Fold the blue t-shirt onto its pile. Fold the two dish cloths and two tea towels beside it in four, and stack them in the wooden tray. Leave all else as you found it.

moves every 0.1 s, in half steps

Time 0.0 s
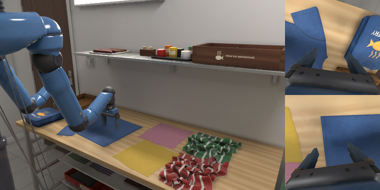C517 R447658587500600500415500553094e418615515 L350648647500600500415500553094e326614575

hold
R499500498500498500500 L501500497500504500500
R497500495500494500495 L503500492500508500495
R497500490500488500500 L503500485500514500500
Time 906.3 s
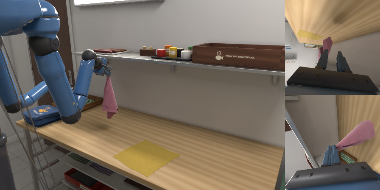C517 R447574602531558576471581450002e411603512 L391623626586549490518489598030e315606558

L499502498497500499500
hold
hold
hold
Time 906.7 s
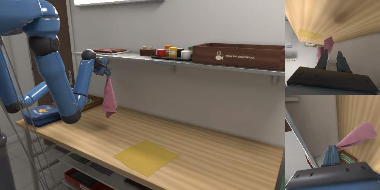C517 R447574602531558575471581450002e411603512 L391623626587549489518490598030e315606558

hold
hold
hold
hold
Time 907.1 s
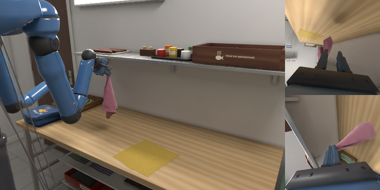C517 R447574602531558575471581450002e411603512 L391623626587549489518490598030e315606558

hold
hold
hold
hold
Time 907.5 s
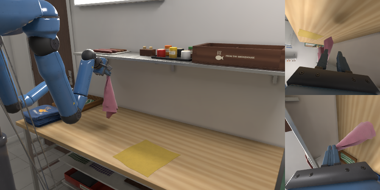C517 R447574602531558575471581450002e411603512 L391623626587549489518490598030e315606558

hold
hold
hold
hold
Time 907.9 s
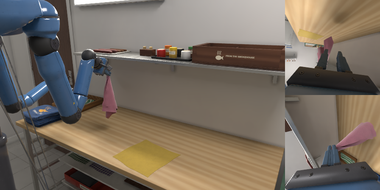C517 R447574602531558575471581450002e411603512 L391623626587549489518490598030e315606558

hold
hold
hold
hold
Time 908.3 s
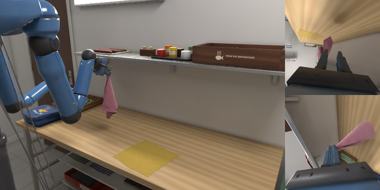C517 R447574602531558575471581450002e411603512 L391623626587549489518490598030e315606558

L508500494499500498500
L518502486495502496500
L529504478492502493500
L538504474490502489500
